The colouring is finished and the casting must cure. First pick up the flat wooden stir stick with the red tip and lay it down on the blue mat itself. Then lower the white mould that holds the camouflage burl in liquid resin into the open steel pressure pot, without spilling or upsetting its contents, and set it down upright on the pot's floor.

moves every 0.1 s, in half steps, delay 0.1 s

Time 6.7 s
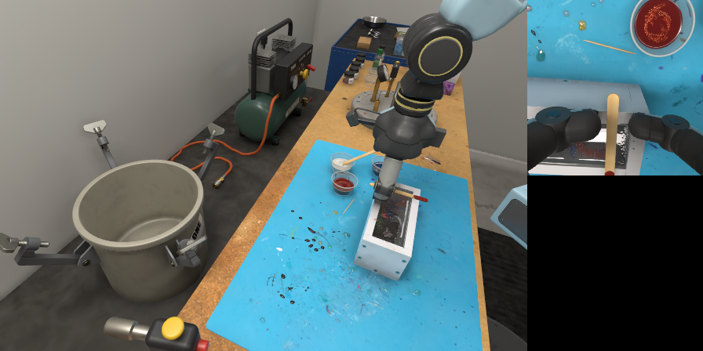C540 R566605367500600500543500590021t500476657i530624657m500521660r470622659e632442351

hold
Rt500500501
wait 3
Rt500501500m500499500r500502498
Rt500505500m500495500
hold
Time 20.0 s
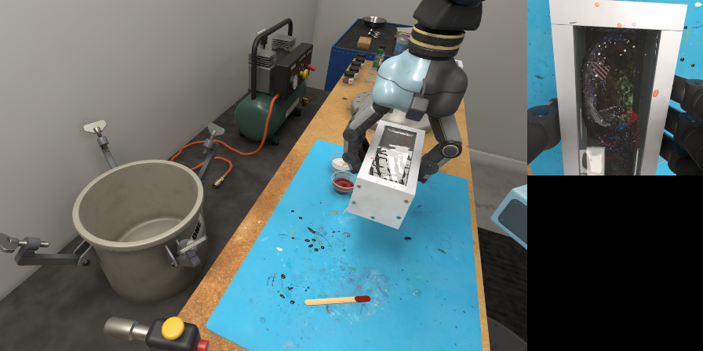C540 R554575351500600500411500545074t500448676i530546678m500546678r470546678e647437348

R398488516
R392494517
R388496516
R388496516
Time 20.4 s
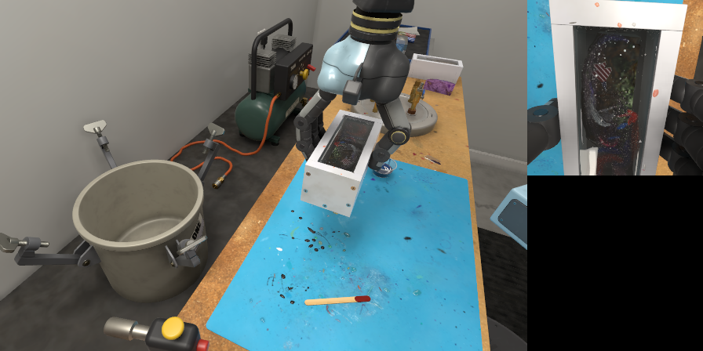C540 R534573354501600500411501545074t500448676i530546678m500546678r470546678e632443354

R390496517
R390496517
R390494517
R388494516
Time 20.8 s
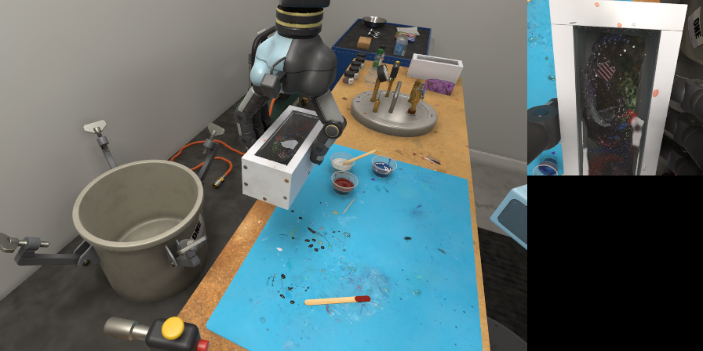C540 R511573357501600500411501545074t500448676i530546678m500546678r470546678e614452360

R391494516
R391494516
R390494517
R390496517
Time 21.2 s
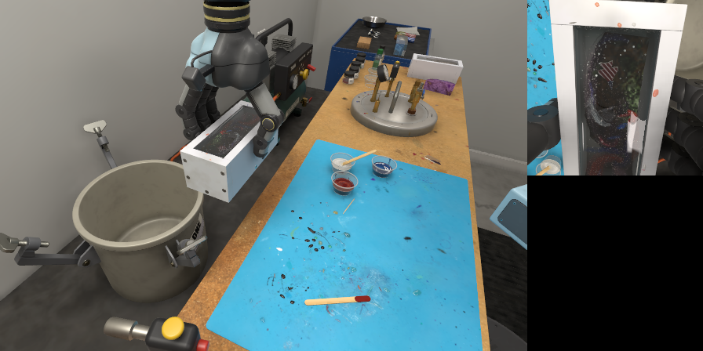C540 R488573360501600500411501545074t500448676i530546678m500546678r470546678e596465363

R394496515
R398494513
R409492512
R419494512
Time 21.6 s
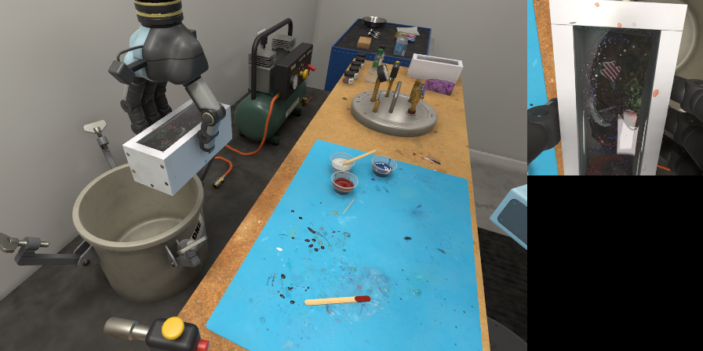C540 R465573364501600500411501545074t500448676i530546678m500546678r470546678e579482364

R427496511
R436500510
R443508508
R455516508
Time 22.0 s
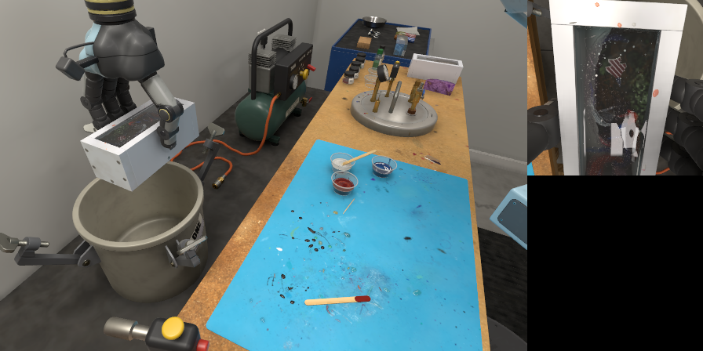C540 R449574366501600500411501545074t500448676i530546678m500546678r470546678e565502361

R466524504
R473528505
R480538502
R486546502
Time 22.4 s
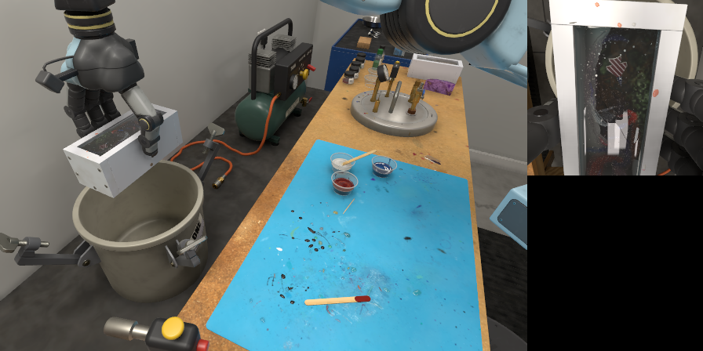C540 R441580367500600500411500545074t500448676i530546678m500546678r470546678e556523357

R495540503
R502526501
R504508501
hold
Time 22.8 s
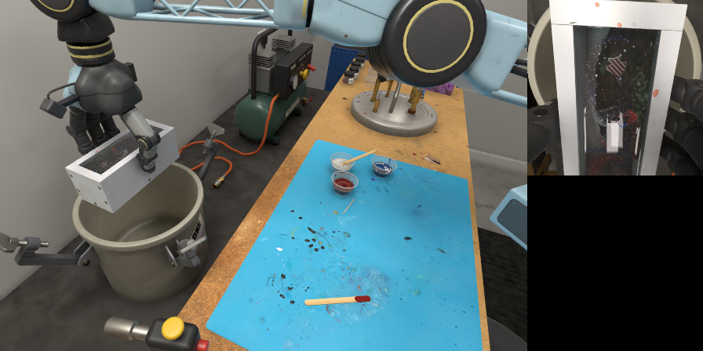C540 R439589368500600500411500545074t500448676i530546678m500546678r470546678e554529357

hold
R503494500
hold
R503494500
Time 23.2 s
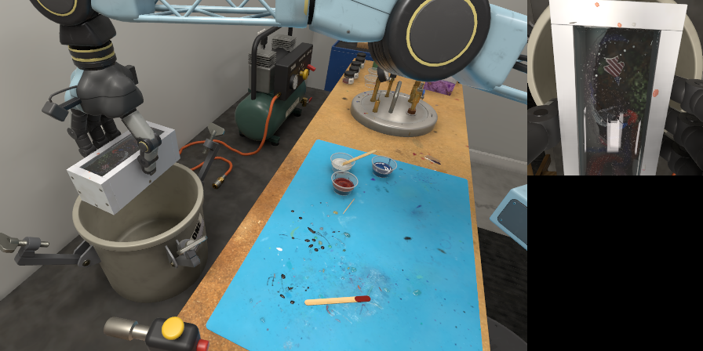C540 R439590368500600500411500545074t500448676i530546678m500546678r470546678e554528357

R503504500
R503520500
R503542500
R500558500
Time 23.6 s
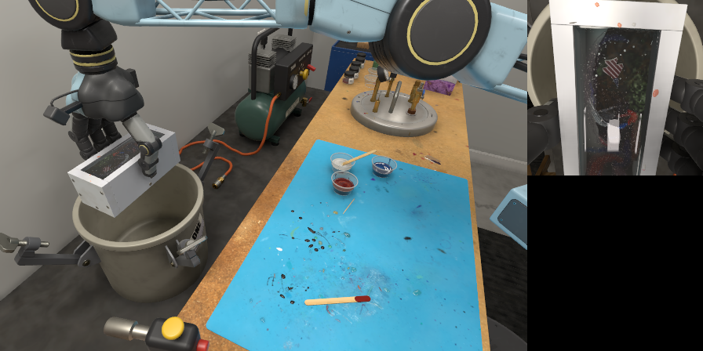C540 R439592367500600500411500545074t500448676i530546678m500546678r470546678e555528357

R500576500
R501588498
R503594500
R503592500
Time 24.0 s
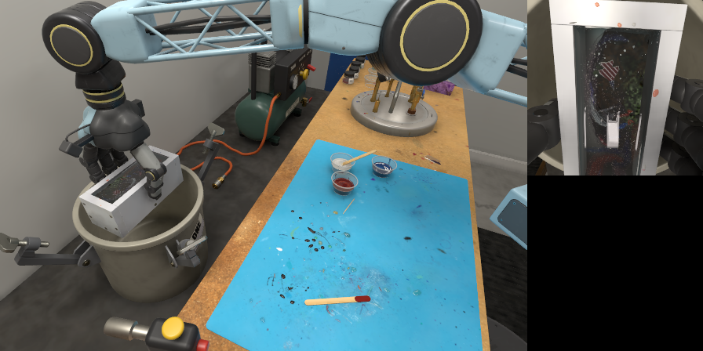C540 R439609367500600500411500545074t500448676i530546678m500546678r470546678e554531359

R503592500
R501592498
R500590500
R500588500
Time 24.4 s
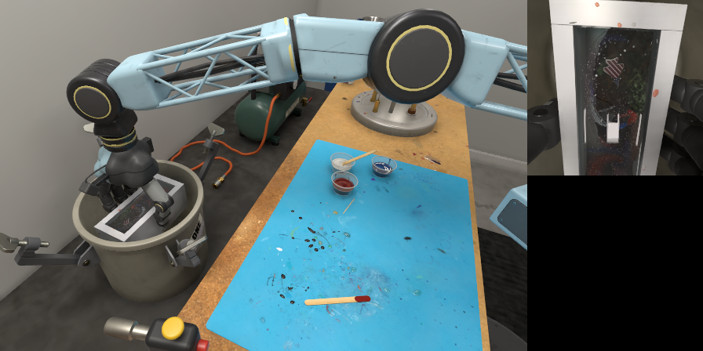C540 R439629367500600500411500545074t500448676i530546678m500546678r470546678e553539360

R502578501
R503564500
R501542498
R503526500
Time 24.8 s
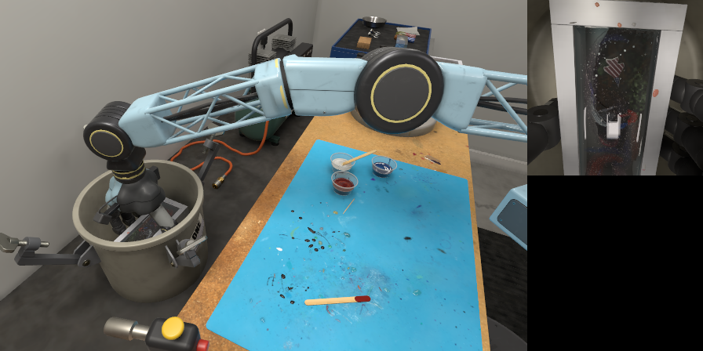C540 R439647367500600500411500545074t500448676i530546678m500546678r470546678e551550359

R500508500
R502498501
hold
hold
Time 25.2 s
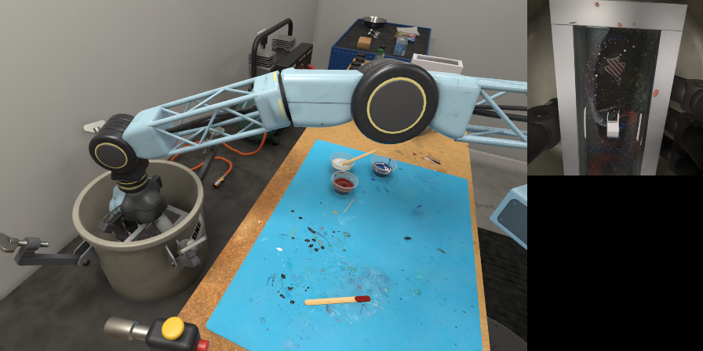C540 R439652367500600500411500545074t500448676i530546678m500546678r470546678e551553359

hold
hold
R502490501
hold
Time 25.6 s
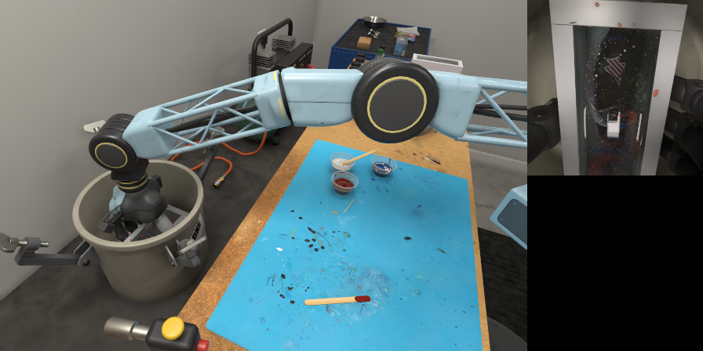C540 R439651367500600500411500545074t500448676i530546678m500546678r470546678e551553359

hold
hold
hold
R503498500
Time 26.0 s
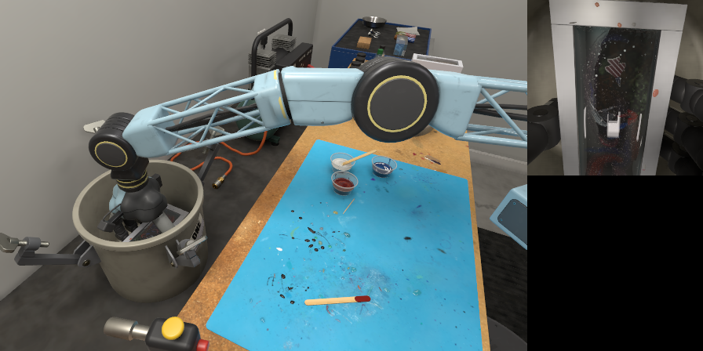C540 R439651368500600500411500545074t500448676i530546678m500546678r470546678e551553359

R503500500
R503504500
R500502500
R500502500
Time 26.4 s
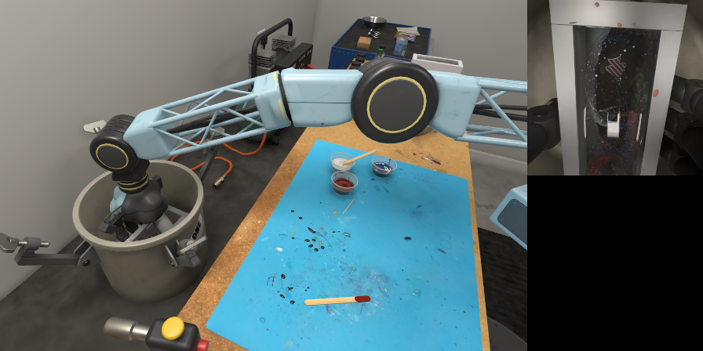C540 R439652368500600500411500545074t500448676i530546678m500546678r470546678e551553359

R500502500
R503502500
R502494501
hold
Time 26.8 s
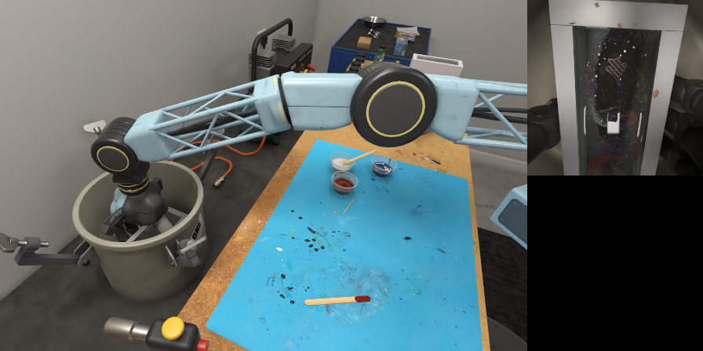C540 R439653367500600500411500545074t500448676i530546678m500546678r470546678e551554359

hold
R503494500
hold
hold
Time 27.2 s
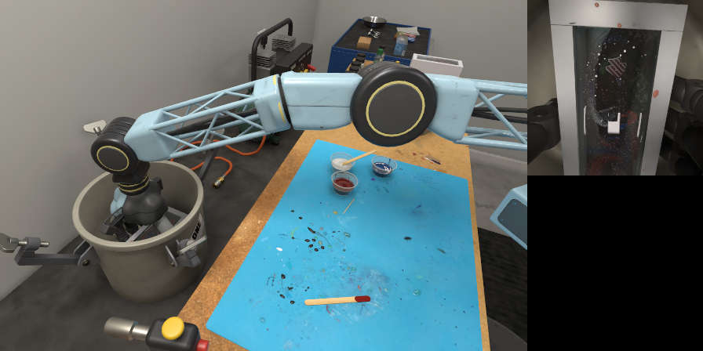C540 R439653368500600500411500545074t500448676i530546678m500546678r470546678e551554359

Rt500524496i500486498m500487498r500487498
R501500498t500511499i500494499m500494499r500494499
Rt500499500i500500501m500500501r500500501
Ri500501500m500501500r500501500
hold
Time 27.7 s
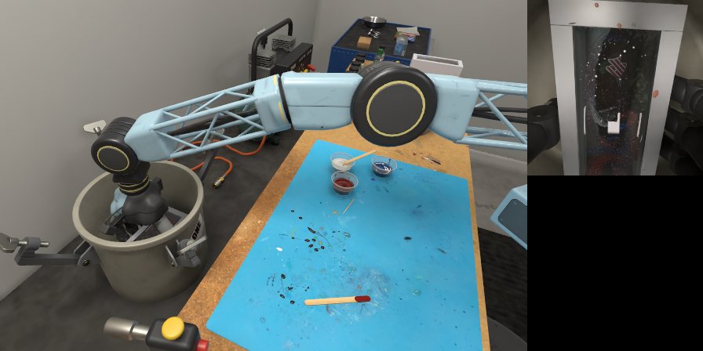C540 R439653368500600500411500545076t500447676i530546678m500546678r470546678e551554359

R503502500t500499500i500501500m500501500r500501500
Ri500501500m500501500r500501500
Rt500495500i500506500m500506500r500506500
Rt500492500i500512499m500512499r500512499
Rr500510500
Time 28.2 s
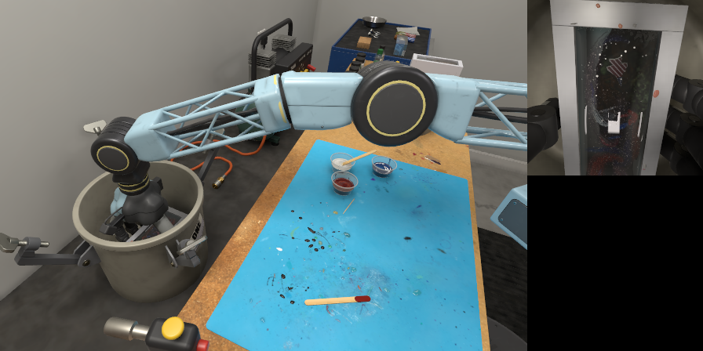C540 R439653367500600500411500545081t500445676i530549678m500549679r470549678e551554359

Rt500496500i500506500m500506500r500506500
Rt500499500
hold
R500492500
R500480500
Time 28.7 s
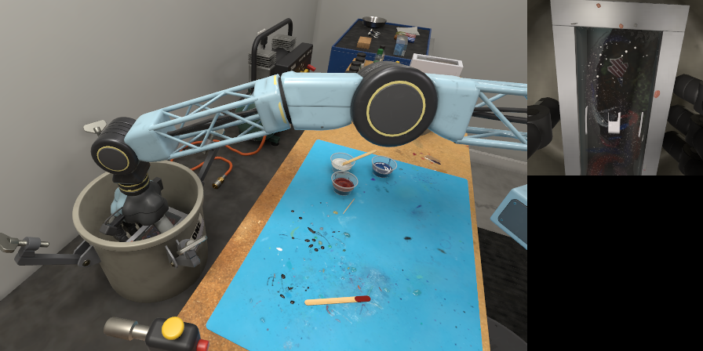C540 R439653367500600500411500545097t500439676i530559678m500559678r470559678e551554359

R500460500
R502442501
R502422501
R500402500
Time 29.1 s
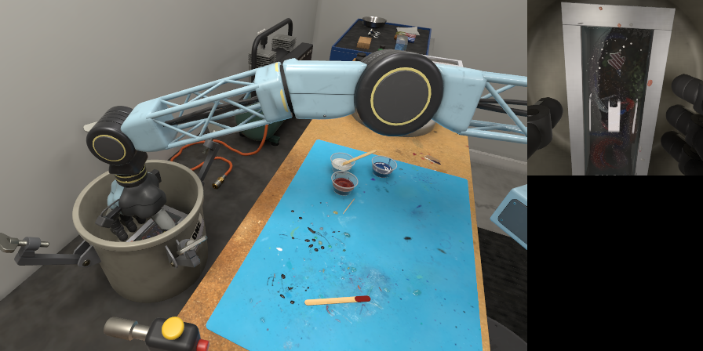C540 R439646367500600500411500545096t500439676i530559678m500559678r470559678e551548359

R501392498
R503388500
R503388500
R502388501
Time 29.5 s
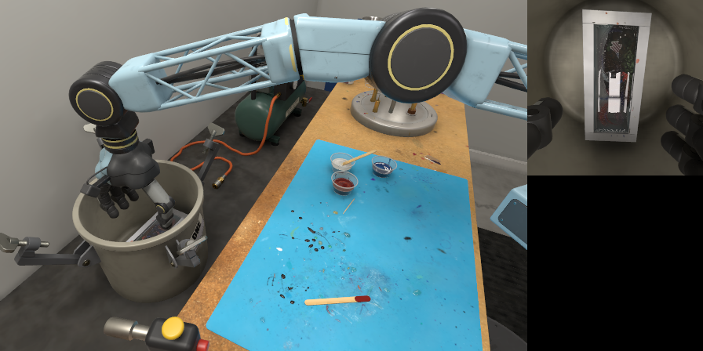C540 R439624367499600500411499545096t500439676i530559678m500559678r470559678e553535360

R501390498
R501390498
R501396498
R502406501
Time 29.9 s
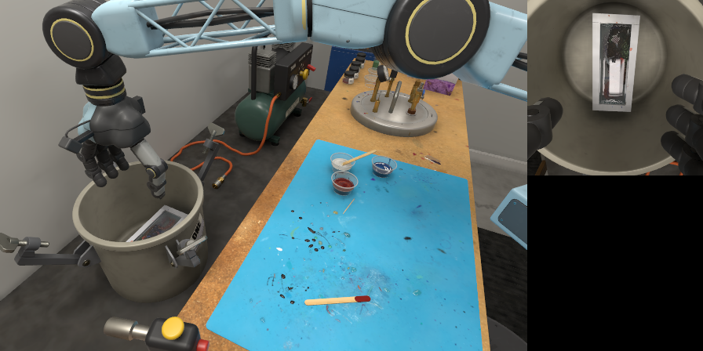C540 R439601367499600500411499545096t500439676i530559678m500559678r470559678e555527358

R503426502
R503450502e484550482
R504474498e482554484
R502494497e492534488
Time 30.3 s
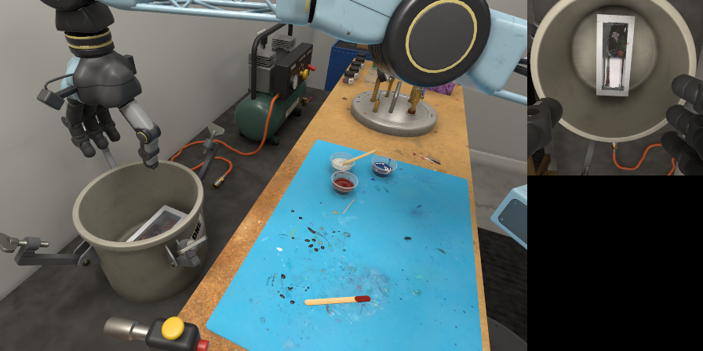C540 R439584368499600500411499545096t500439676i530559678m500559678r470559678e553531355

hold
hold
hold
hold
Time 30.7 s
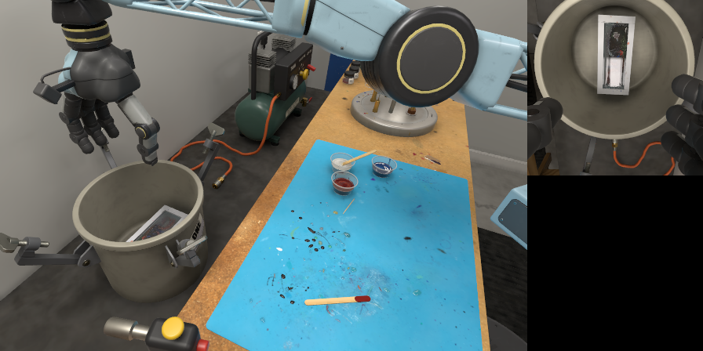C540 R439583367500600500411500545096t500439676i530559678m500559678r470559678e552535354

hold
hold
hold
hold
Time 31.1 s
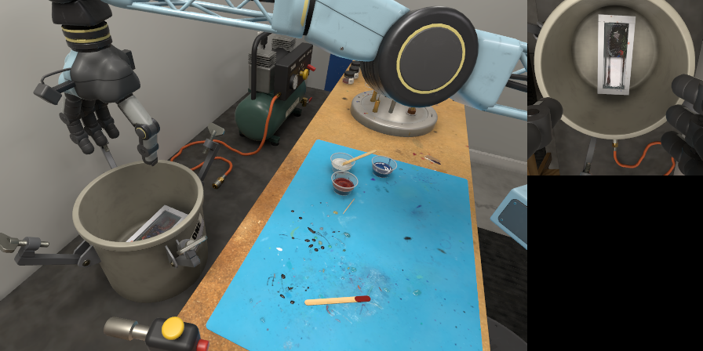C540 R439583367500600500411500545096t500439676i530559678m500559678r470559678e552536354

hold
hold
hold
hold
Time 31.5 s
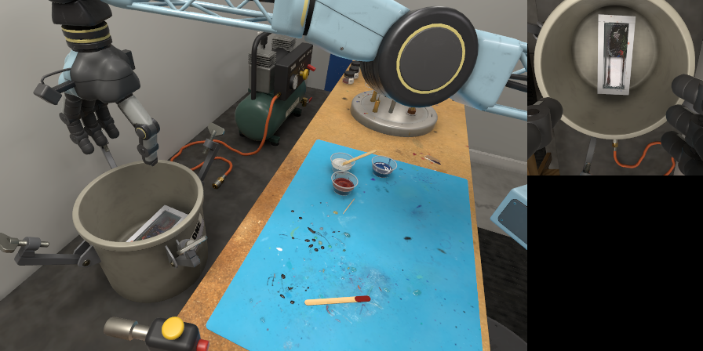C540 R439583367500600500411500545096t500439676i530559678m500559678r470559678e552536354

done
